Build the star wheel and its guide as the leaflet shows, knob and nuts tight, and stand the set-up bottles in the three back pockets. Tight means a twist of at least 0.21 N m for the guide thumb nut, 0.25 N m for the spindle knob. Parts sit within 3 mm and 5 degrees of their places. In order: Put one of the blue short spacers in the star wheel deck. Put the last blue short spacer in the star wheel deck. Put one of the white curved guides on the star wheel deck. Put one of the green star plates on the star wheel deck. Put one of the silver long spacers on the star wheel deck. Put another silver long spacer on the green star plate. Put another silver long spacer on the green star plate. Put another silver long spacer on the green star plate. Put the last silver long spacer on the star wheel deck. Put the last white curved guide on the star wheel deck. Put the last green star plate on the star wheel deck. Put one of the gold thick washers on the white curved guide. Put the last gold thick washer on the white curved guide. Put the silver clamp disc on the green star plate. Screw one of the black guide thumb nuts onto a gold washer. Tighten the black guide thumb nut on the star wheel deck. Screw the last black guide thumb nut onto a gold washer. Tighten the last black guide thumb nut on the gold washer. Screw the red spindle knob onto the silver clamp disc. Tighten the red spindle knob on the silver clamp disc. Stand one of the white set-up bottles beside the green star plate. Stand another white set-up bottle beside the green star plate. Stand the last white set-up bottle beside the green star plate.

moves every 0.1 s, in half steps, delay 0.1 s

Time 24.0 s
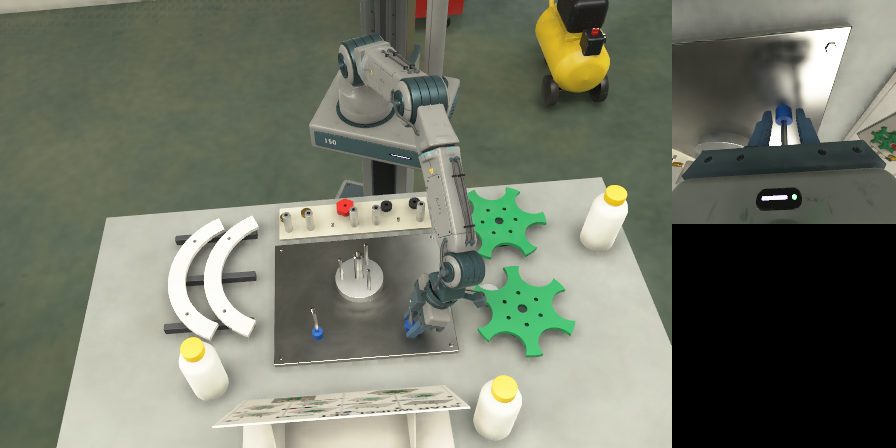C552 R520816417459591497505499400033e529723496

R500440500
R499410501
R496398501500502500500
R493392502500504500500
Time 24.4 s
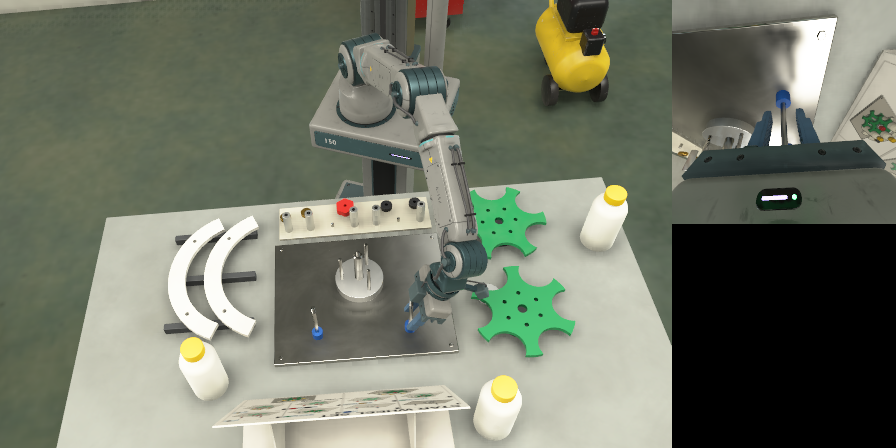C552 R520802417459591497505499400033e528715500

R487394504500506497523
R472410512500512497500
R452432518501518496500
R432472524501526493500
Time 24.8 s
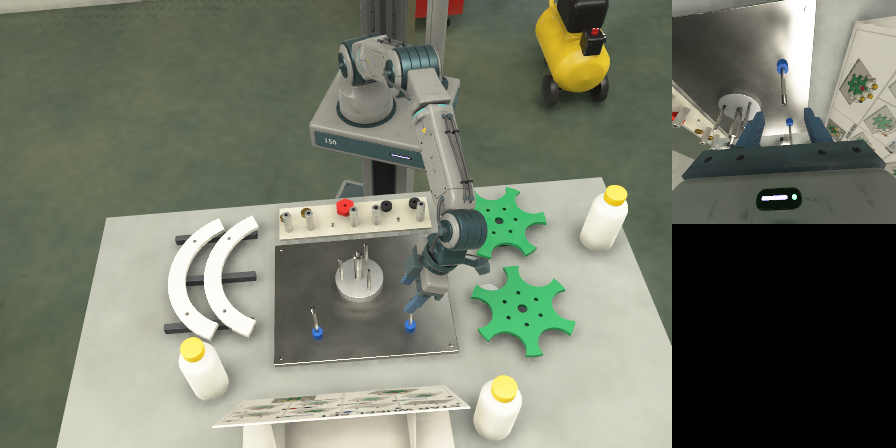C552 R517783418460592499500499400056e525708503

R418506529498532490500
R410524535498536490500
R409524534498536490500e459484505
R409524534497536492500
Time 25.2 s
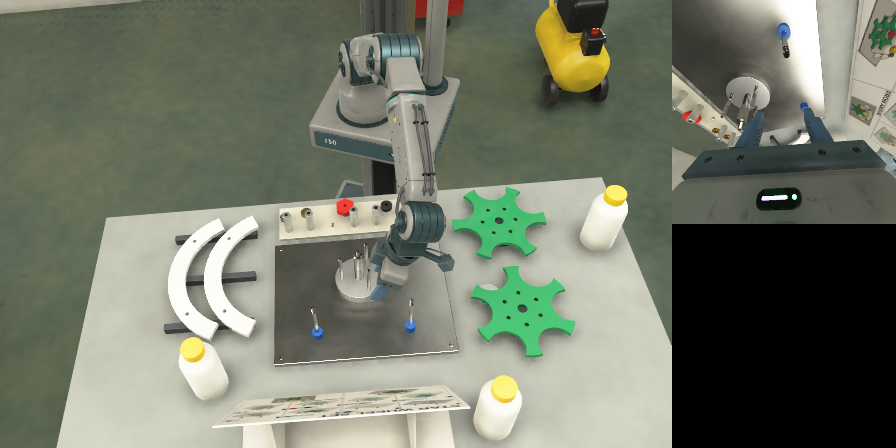C552 R501781424467594507478499402056e516702505

R410524532497536492500
R410524532496538490500
R409526531494538492500
R409524531494536492500
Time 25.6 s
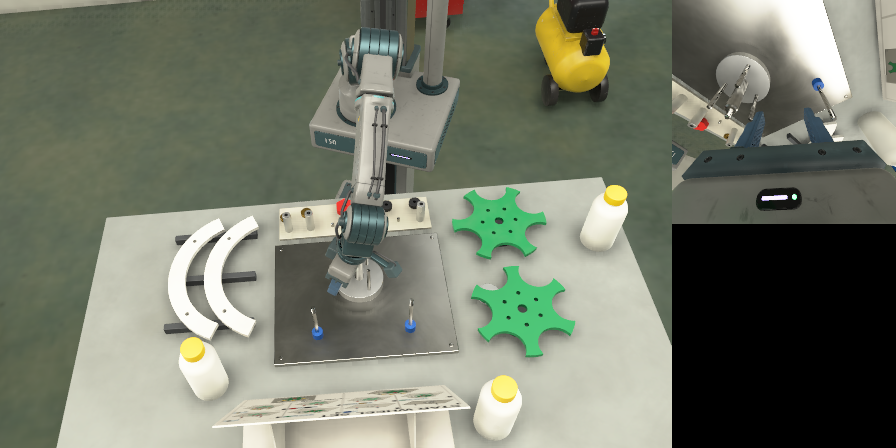C552 R479787432477597512449499414056e503700507

R410524532494536492500
R410524532494536492500
R410524530493536493500
R410524530493536496500
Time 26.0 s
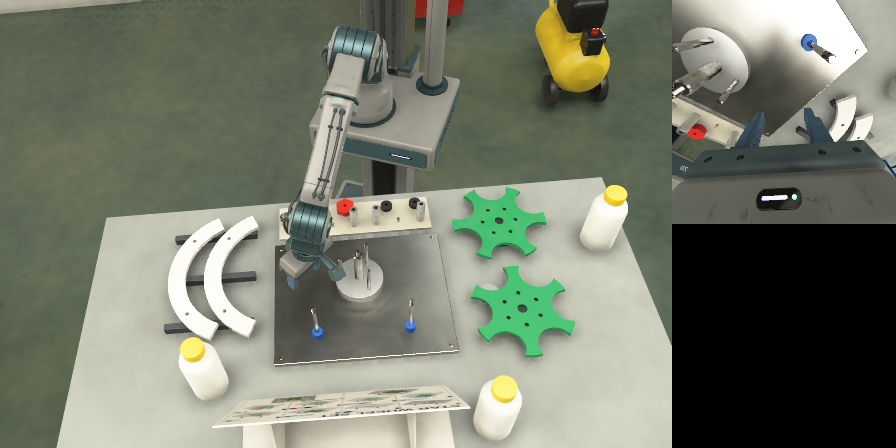C552 R459793439487598513428499431056e492700507

R409524531493536496500
R407524530491536494500
R407526530491536494500e451514502
R408526528490536496500
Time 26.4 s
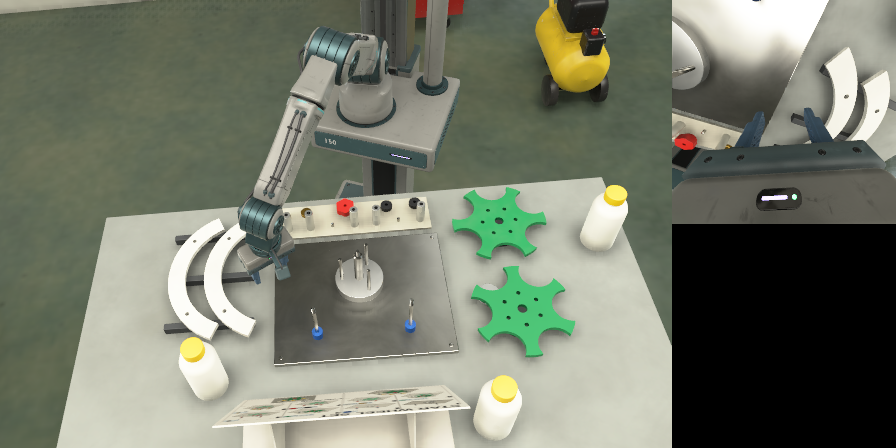C552 R439798445494599510412499453056e481702508

R411526528490536496500
R407526530491536497500
R408528528490536499500
R421526524490532499500
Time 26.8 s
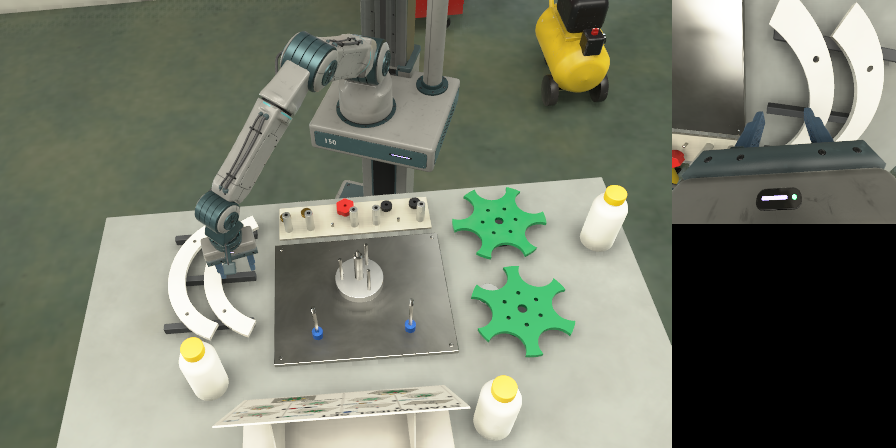C552 R422803450498600505403499475056e472705509

R435522521493526499500
R456516513496516499500
R477510506497508500500
R493504502
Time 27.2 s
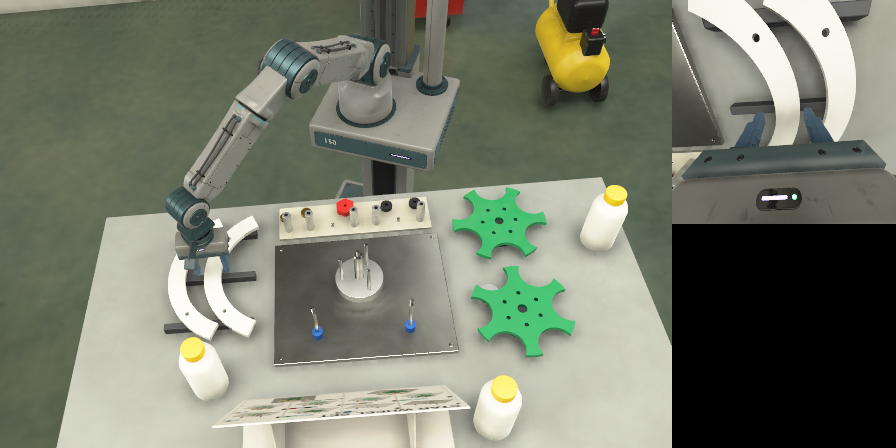C552 R408808455500600500400500494056e463709510

hold
hold
hold
hold
R500512500
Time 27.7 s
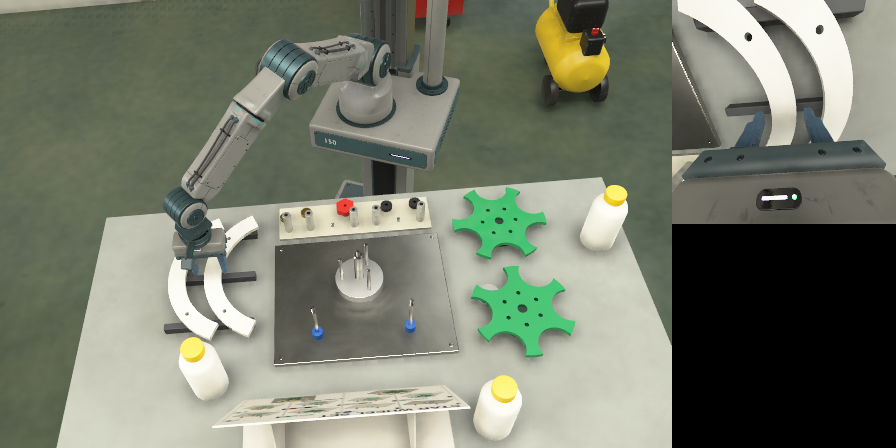C552 R407808455500600500400500495056e463709510

R500524500
R500526500
R501520501
R501514501
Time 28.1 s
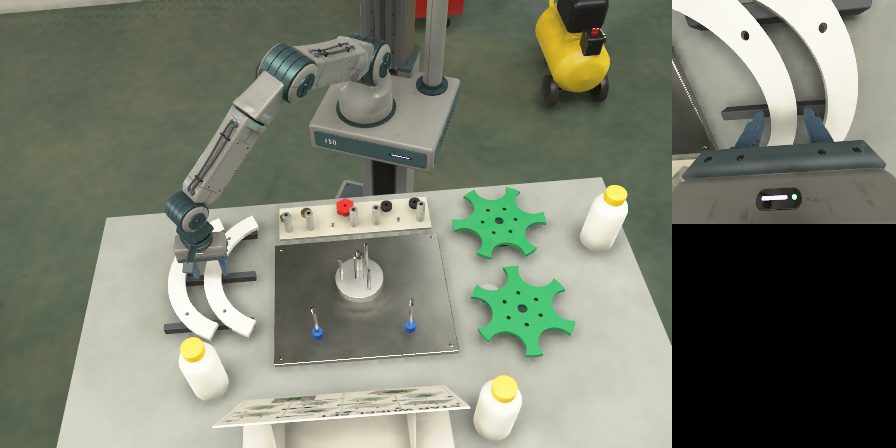C552 R407813455500600500400499495056e462711509

R500510500
hold
hold
R500500500500500500460
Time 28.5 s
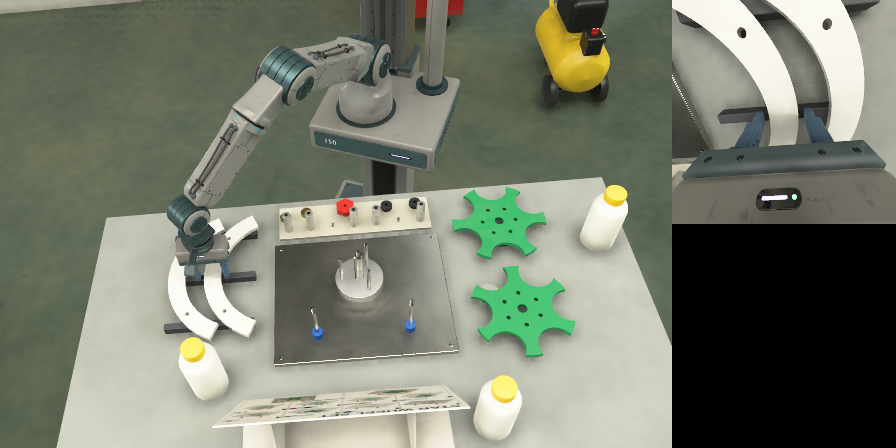C552 R407815455500600500400500495056e462712509

R500500500500500500460
R500500500500500500460
R500500500500500500490
R500500500500500500490
R500500500500500500490
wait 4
R500470500
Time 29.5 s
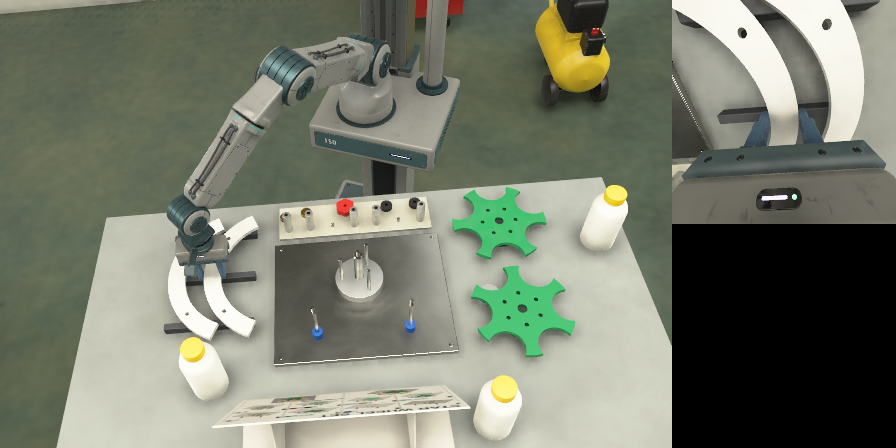C552 R407815455500600500400500495040e461712509

R501438501
R508410497500496500500
R520400491500492500500e530458515
R538402478500482500500
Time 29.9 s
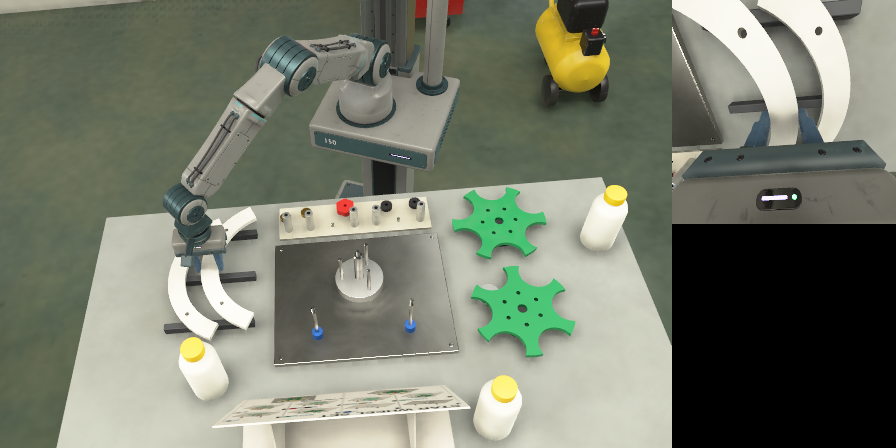C552 R408801454499600499400499493040e466704512

R556416468500472500500
R569436464500464500500
R574454461501462499500
R576466459501462499500
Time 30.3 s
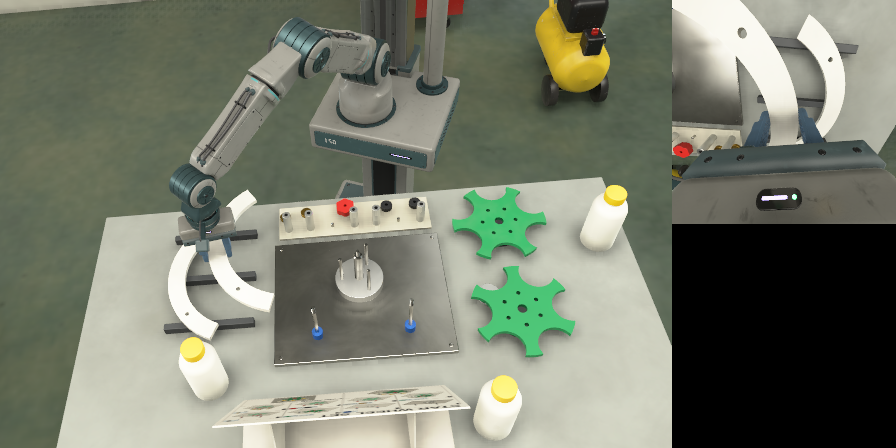C552 R420784448499600499404499471040e473698514

R574474458500462500500
R574480458500462500500
R576486459500462500500
R576492459500462500500
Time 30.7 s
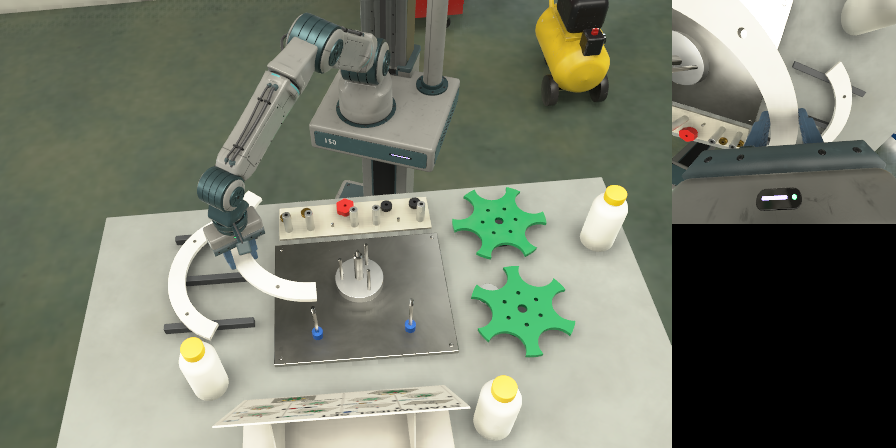C552 R434779440499600500414499449040e478697513

R576492459500462500500
R576494459501462499500
R576496459500462497500
R574498461499462499500
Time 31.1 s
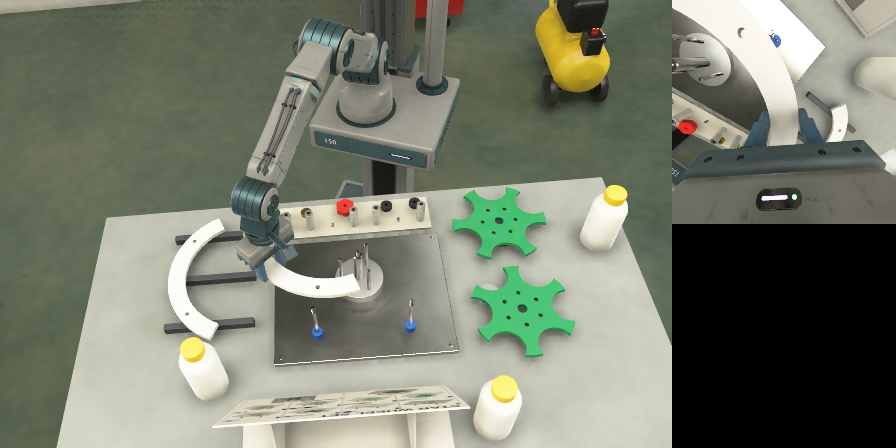C552 R451778431499600500432499426040e483698511

R576498459500462500500
R576498459500462500500
R576498459500462500500
R574500461500462500500e532526476
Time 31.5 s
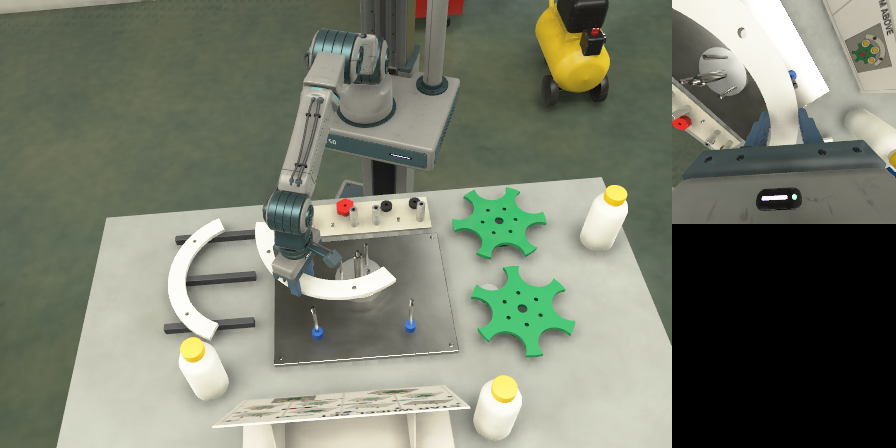C552 R467778423499600500456499410040e488701507

R574500461500462500500
R576502459500462500500
R573502459499464499500
R566506464499468499500
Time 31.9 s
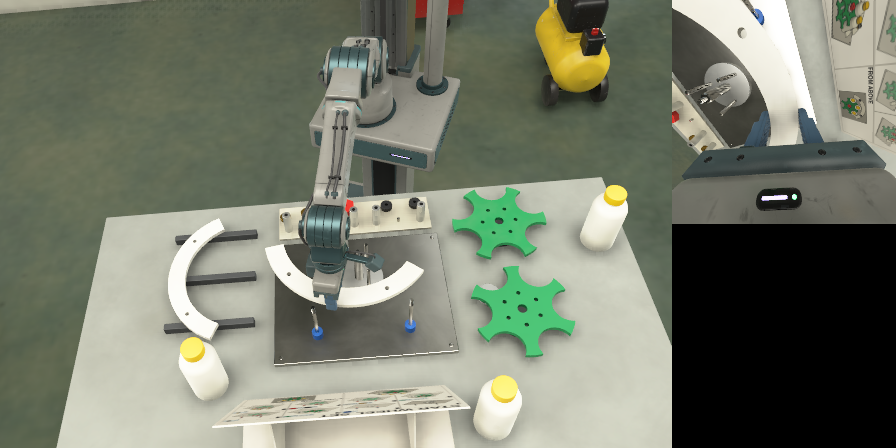C552 R485778413499600500487499401040e496710500

R553510471500472500500
R534510483500482500500
R515508493500492500500
hold
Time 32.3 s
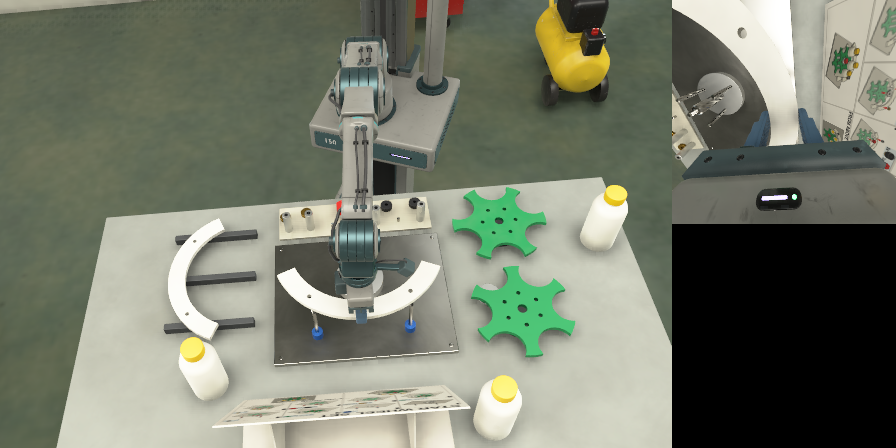C552 R495780408499600499503499400040e499715496

hold
R500500500
hold
hold
R499520501
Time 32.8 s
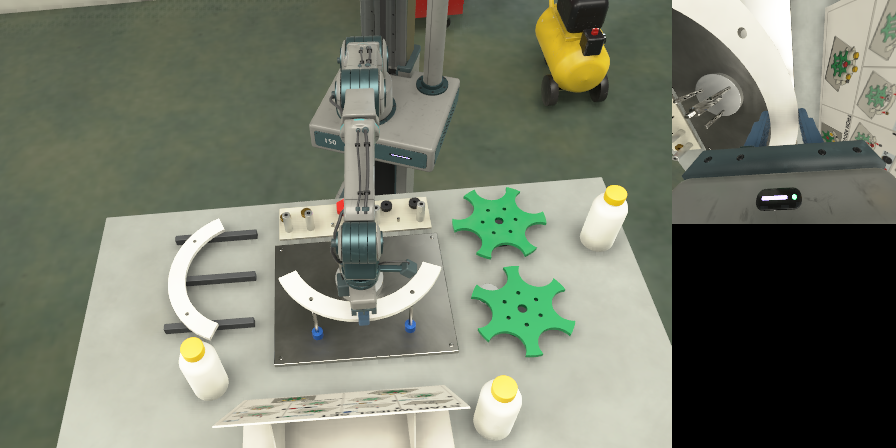C552 R496780407499600499504499400040e499716496

R499538501503498500500
R499538501
R500528500500500500500
R500540503
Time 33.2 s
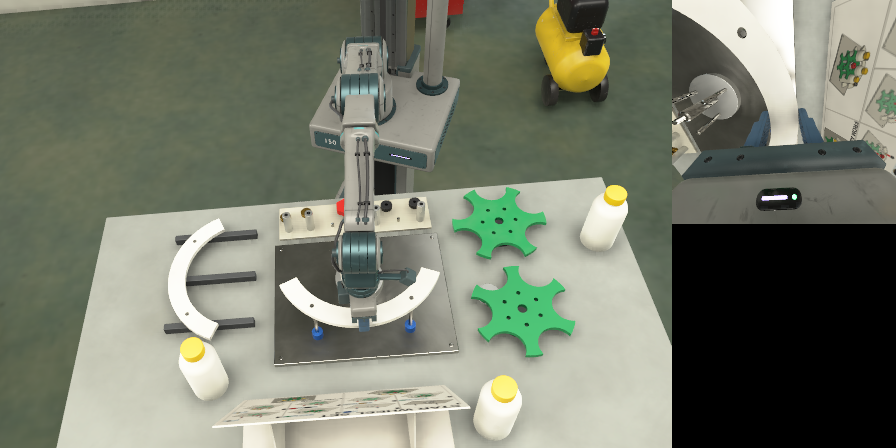C552 R495787407499600501505501400040e499718495

R500570503
R500594497
R500584500
R497570500
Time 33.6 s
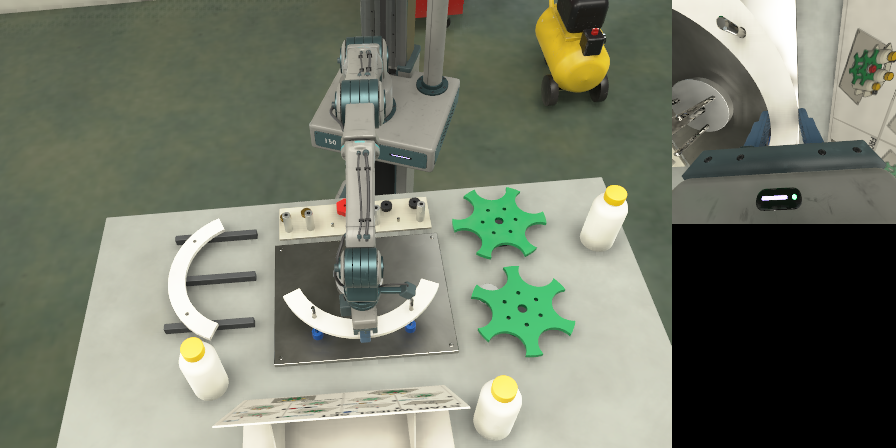C552 R496803408499600500505500400040e498722493

R500554500
R500532500
R500518500
R500506500
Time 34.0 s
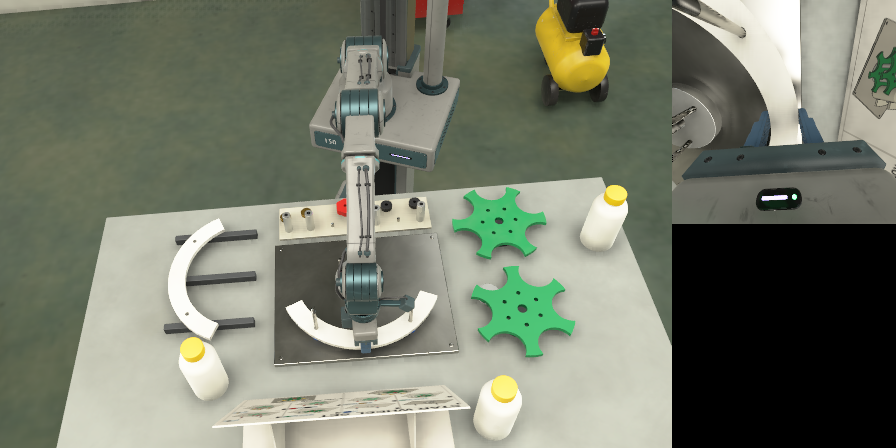C552 R496812408499600500505500400040e498725491

hold
hold
R499500499500500500514
R499500499500500500511
hold
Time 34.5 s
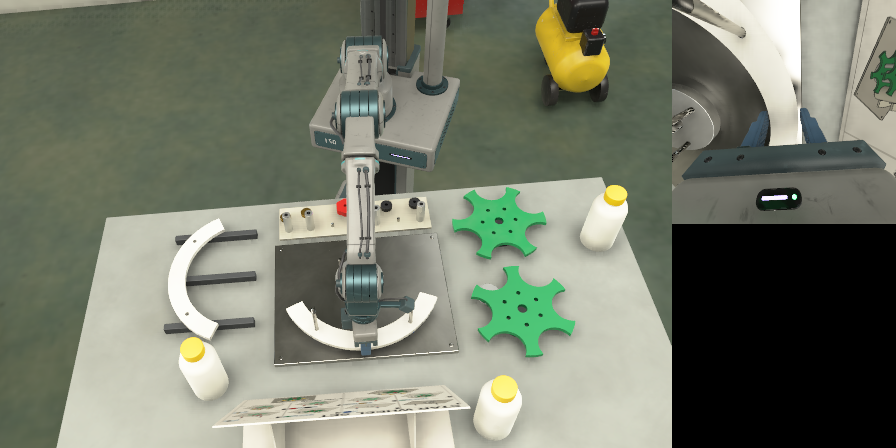C552 R495812407499600500505500400051e498726491

hold
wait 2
R501472501
R503442503
R517418508500504497500
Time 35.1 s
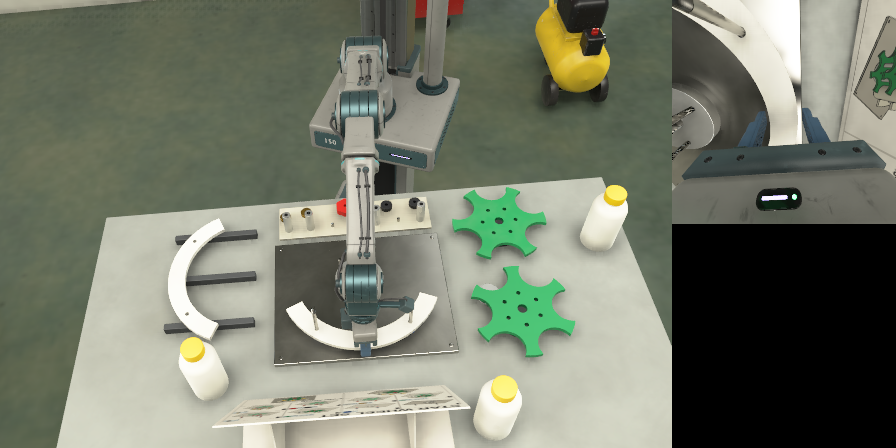C552 R496808407499600500505500400051e498723493

R537414516501508493500
R561424523500514489500
R580442533498518484500
R592460537498520482500e527442535
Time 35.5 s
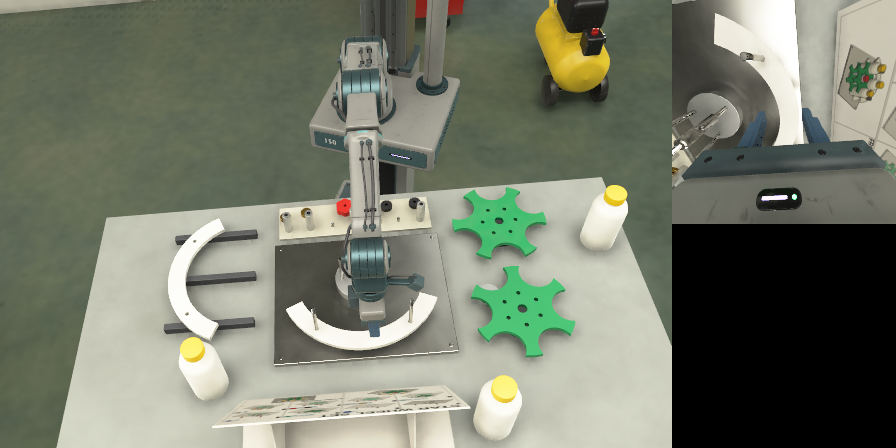C552 R505792411506600499497499400051e501711499

R600474538500522480500
R601488540500522480500
R601496540497522480500
R601502540494522480500
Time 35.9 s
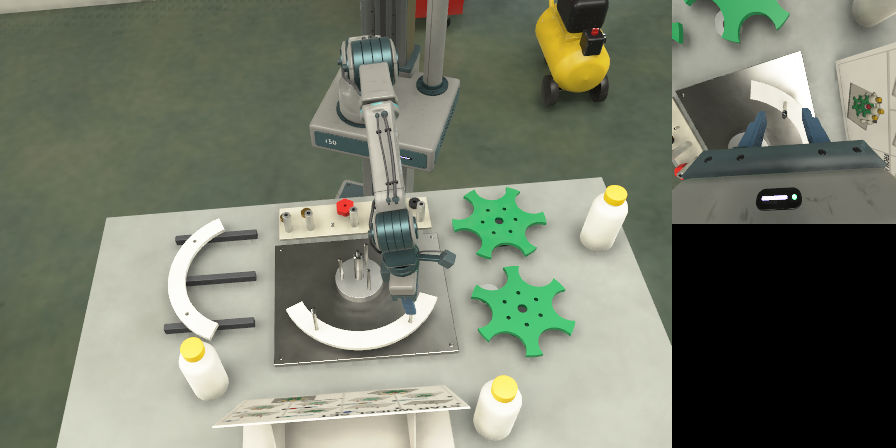C552 R524787419518598497483500401051e506703504

R602508538494522480500
R598516537495522482500
R595526534495522482500
R588542533494520483500
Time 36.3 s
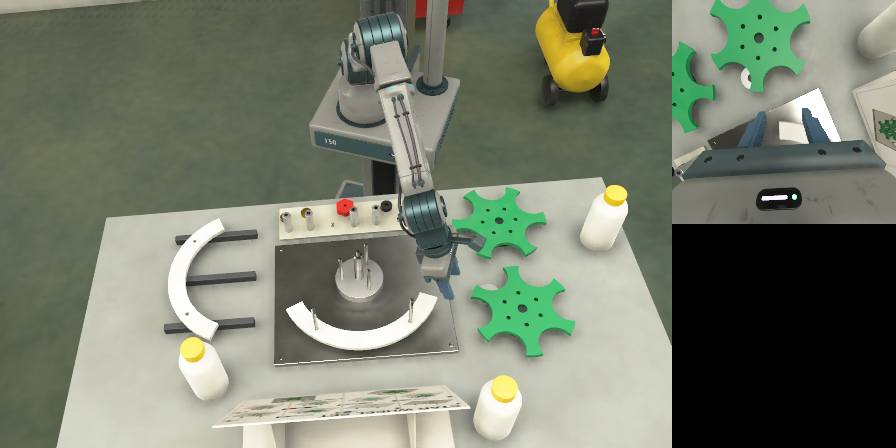C552 R548790428531594488465499406051e511694512

R577558530494516486500
R555566520496512490500
R533566512497508494500
R514548505
